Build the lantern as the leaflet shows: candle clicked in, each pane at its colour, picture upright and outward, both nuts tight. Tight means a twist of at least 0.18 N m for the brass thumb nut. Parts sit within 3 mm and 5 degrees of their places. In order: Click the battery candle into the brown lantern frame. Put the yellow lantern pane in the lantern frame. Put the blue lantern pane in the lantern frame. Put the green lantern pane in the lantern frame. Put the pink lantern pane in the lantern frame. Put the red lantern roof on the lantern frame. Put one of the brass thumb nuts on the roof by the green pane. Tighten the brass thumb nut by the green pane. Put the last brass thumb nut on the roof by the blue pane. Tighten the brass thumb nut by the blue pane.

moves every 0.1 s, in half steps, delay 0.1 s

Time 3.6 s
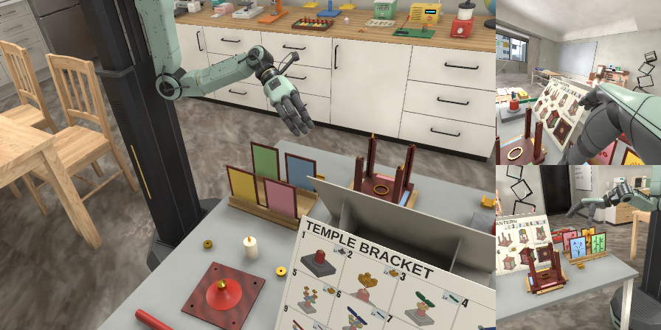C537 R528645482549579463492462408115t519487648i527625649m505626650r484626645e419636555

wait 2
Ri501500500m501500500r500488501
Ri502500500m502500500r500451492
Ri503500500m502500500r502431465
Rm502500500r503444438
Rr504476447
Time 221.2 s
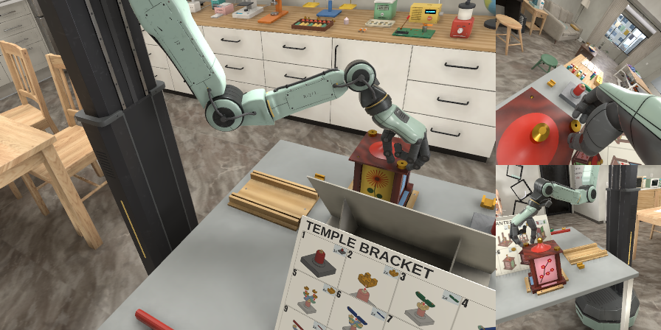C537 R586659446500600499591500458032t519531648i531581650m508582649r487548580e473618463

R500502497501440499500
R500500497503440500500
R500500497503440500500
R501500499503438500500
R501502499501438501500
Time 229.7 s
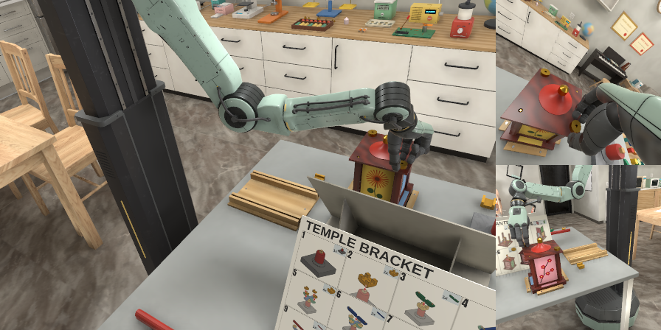C537 R586660445501600499560501580031t519532648i531581650m508582649r487549579e489609448

R501502499501426501500i500498500
R501502499501434501500t500503501i500494500m500497501
R500500500503442503500i500494500m500496501
R500498500500446503500t500504500i500493499m500495500
R500500500499450501500t500506500i500493500m500494500
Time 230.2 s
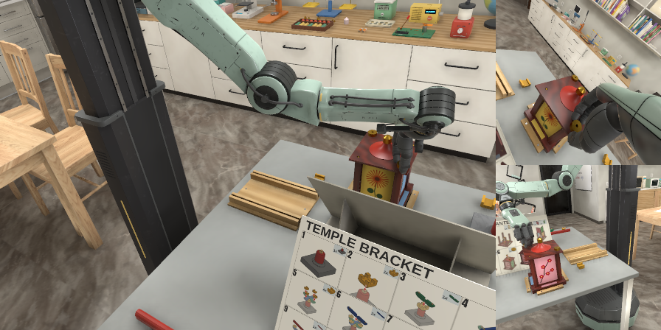C537 R587660445501600500509500600023t519534649i531576650m508578650r487549579e508593442

R500500500500468500500i500499500m500494500
R501498499500486500500t500501500i500498500m500499500
Rt500505498i499495498m500498498
R500500500t501510496i499492497m500496497r500500496
Rt501510497m500495498
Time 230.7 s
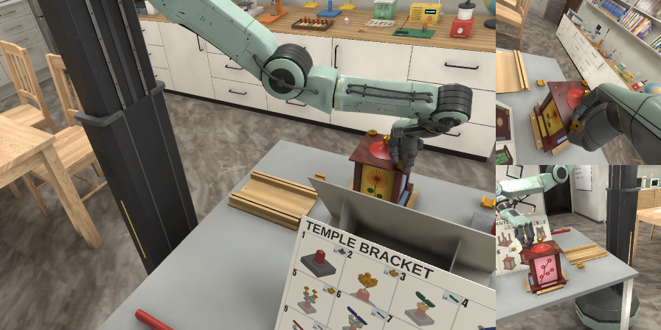C537 R587660445501600500494500600017t520538648i531573650m508575650r487549578e513587441

hold
R500498500500502500500t501511497r500500497
R499498499500518500500t501516495i498491497m500493497r500500497
R499498499500538500500t501518495i498490497m500492497r500500497
R499498499500550500500r500501497
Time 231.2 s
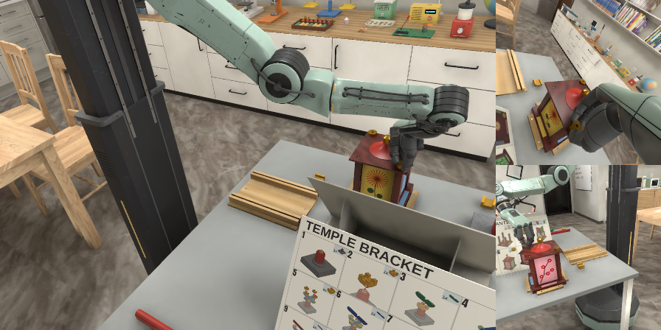C537 R587660445500600500513500599016t519539648i532572650m508575650r487549572e509593442

R497498500500554500500t503518494m499491496r500501497
R497498500500562500500t503521493i497488496m499489495r500501497
R499498501500570500500t504523492i497487496
R499498501501572499500m500489495r500501498
R497498500500574497500i497487495r500502499
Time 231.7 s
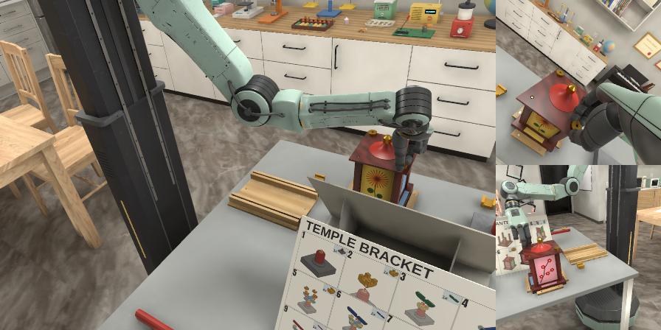C537 R586660445500600500570500572015t519539648i531572650m508574649r487551568e490608447

R497498500499574499500r500502499
R499498501500568500500
R499498501499564499500
R499498501499564499500
R499498501499562499500
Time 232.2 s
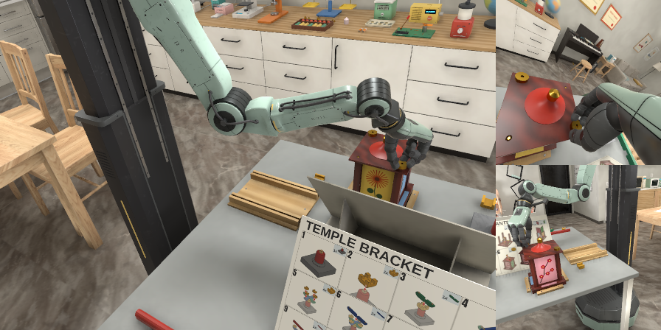C537 R586660445500600501599500515015t519539648i531573650m508574649r487552568e476617456

R499498501500560500500
R499498501499560501500
R499498501497560500500
R499498501497560500500
R499498501499560501500
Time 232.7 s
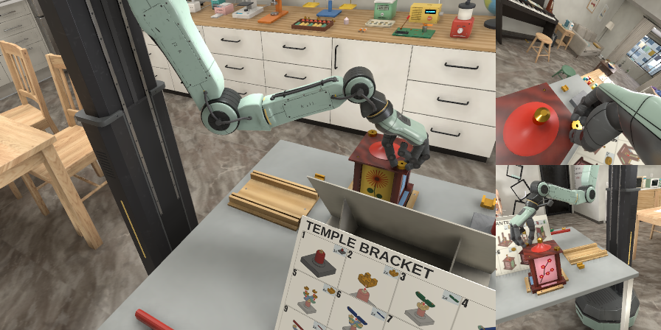C537 R586660446501600500591500458015t519539648i531573650m508574649r487552568e472618462

R500498500499560501500
R500498500499564501500
R499498501499566501500
R500498503499568501500
R500498500499572501500
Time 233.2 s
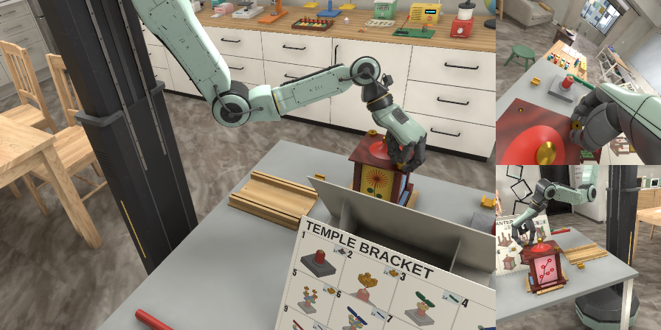C537 R587660446501600500549500413015t517539648i531572650m508575649r487552568e481615467

R500498500499574501500
R499498501500566500500
R499498501501556501500
R497498500500552503500t509522493m499486495
R497498500500548503500
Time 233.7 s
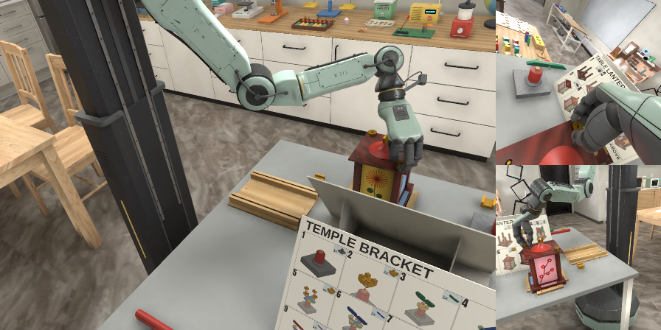C537 R587660446501600499494499400015t514539648i531571650m508576650r487552568e497606470

R497498500501530501500t511522493
hold
Rt513523492
hold
R497498500500500500500
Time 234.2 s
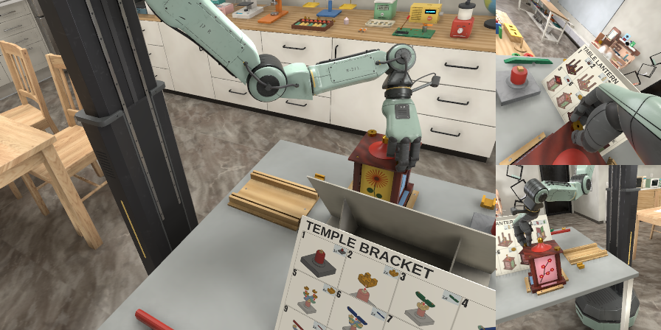C537 R587660446500600500486500401015t514539648i531571649m508576650r487552568e501603471

Rt514523492m500486494
hold
hold
R499498499500500500500
Rt515524492
hold
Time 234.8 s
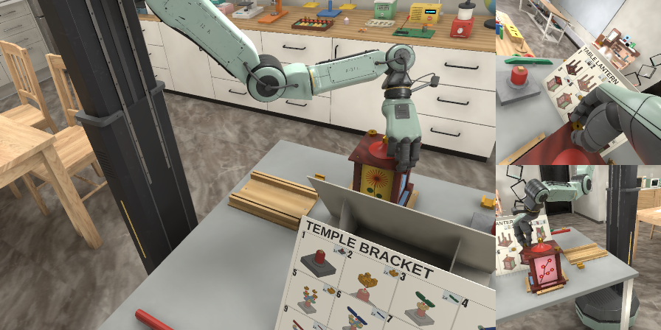C537 R587660446500600499487499401016t515539648i531571649m509576650r487552568e501603471

hold
Rt514522493i497489497m499487495
R497498500t506510498i499495499m499494498
R497500500501504501500t499500500i500500499m500501500
Rt500499500i500501499
hold
R496500502t502499500i499501500m500501500
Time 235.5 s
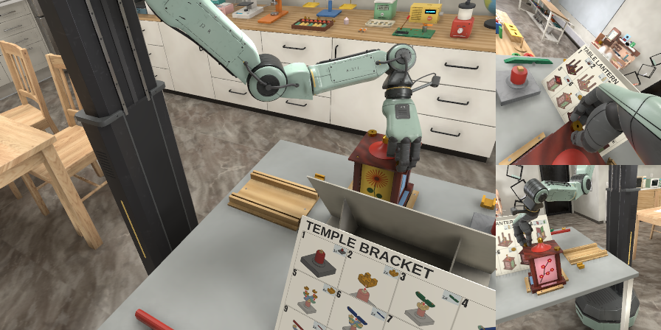C537 R587660445500600500485500401020t514537648i532574650m509578650r487552568e502602471

Rt501499500i499501500m500502500
Rt501495500i499505500m500505500r500499502
Rt502495500i499507500r500498506
Rt503496500i499506500m500501500r500499506
Ri500502500r500499507
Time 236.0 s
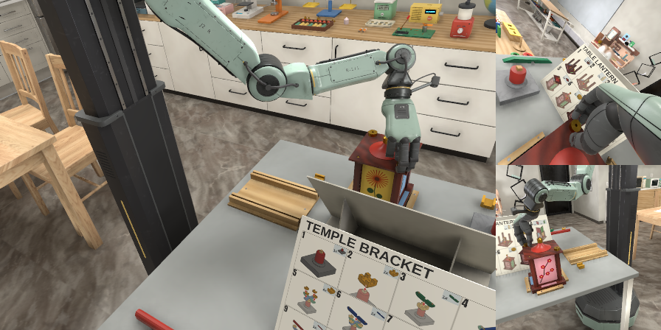C537 R587660446500600500485500401030t517532648i531581650m509582650r487550572e501602471

Rt502500500r500499506
Rr500498505
hold
hold
hold
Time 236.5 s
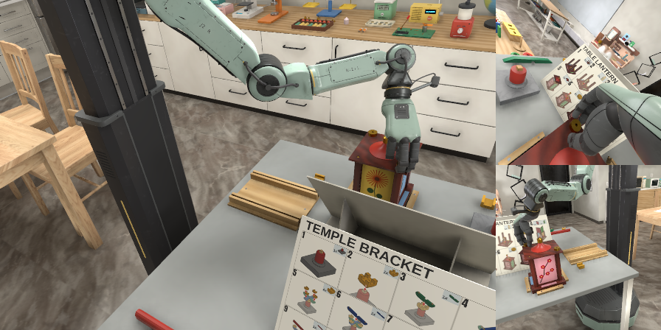C537 R587660446500600500485500401031t519531648i531582650m509581650r487548580e501602471

hold
R500502500
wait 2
R500492500501492499500t500499500i500501500m500501500
R500482500501482499500t500497500i500502500m500503500
R499470499500472500500
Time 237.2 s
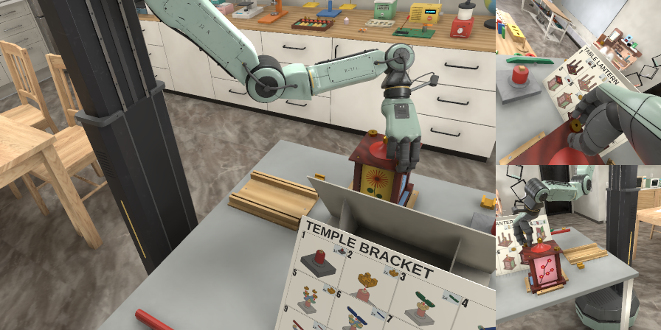C537 R587659446500600500492500400033t519530648i531583650m509582650r487548580e499604470

R499464499499468501500
R497472500497472500500t501496500i500504500m500504500
R494484500496478499500t501493500i500507500m500507500
R489484500494476497500t500490500i500510500m500509500
R483482501491472497500t500491500i500508500m499508500
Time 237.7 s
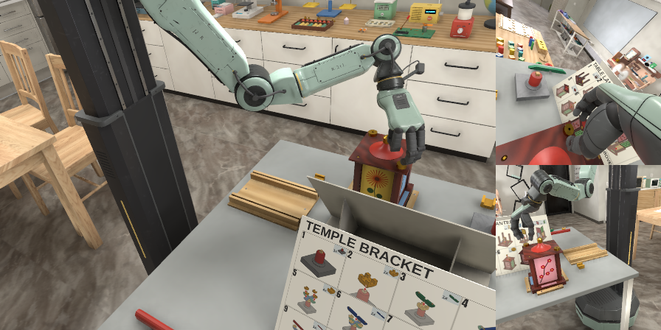C537 R585652446501600497518497402050t519522648i531591650m509591650r487548580e491610470

R476478502491468497500i500505500
R472476504490468496500
R468472505490468496500
R463470507490466496500
R461470510491468495500
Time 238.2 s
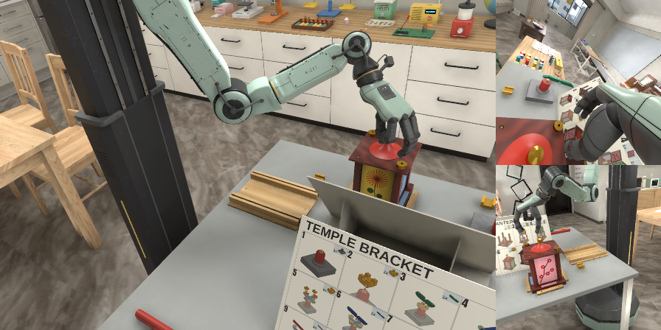C537 R577643447507599488550486415060t519517648i531595650m508596650r487548580e474617470

R461470510491468495500
R462470508491466495500
R463470507493468493500
R466474504494470495500
R470478502494472495500
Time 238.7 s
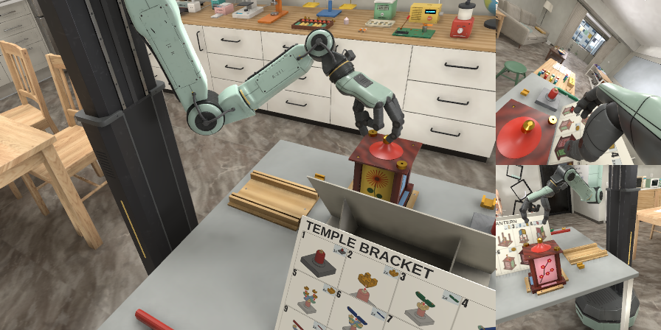C537 R567635449517597484573477435060t519517648i531595650m508596650r487548580e456622468

R477486501497478494500
R486490501498486496500
R494494500499494499500
R497500500500498500500
hold
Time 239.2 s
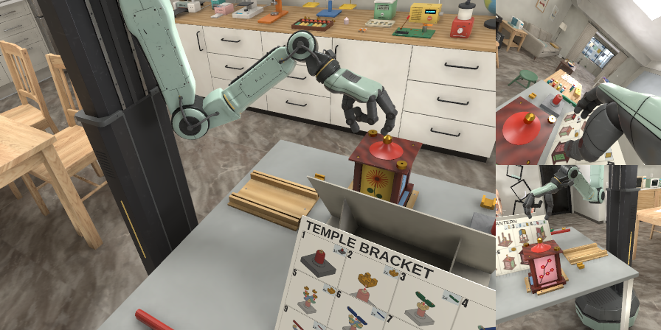C537 R564633449521597485578474443060t519517648i531595650m508596650r487548580e449623467

R500500500
hold
hold
hold
hold
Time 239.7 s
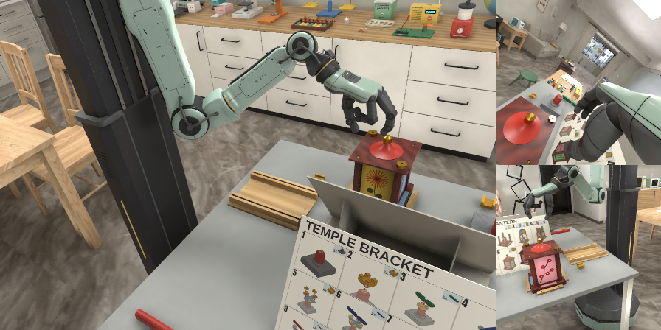C537 R564633449521597485578474443060t519517648i531595650m508596650r487548580e449623467

hold
hold
hold
hold
hold
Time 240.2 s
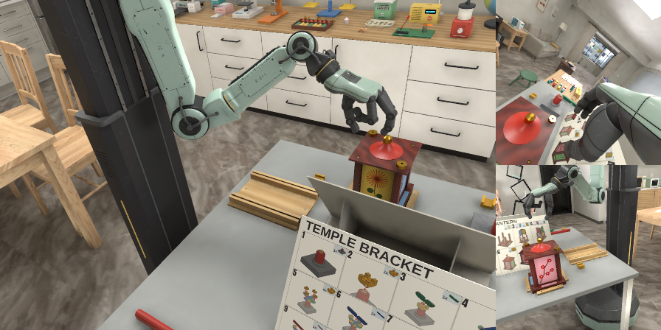C537 R564633449521597485578474443060t519517648i531595650m508596650r487548580e449623467

done
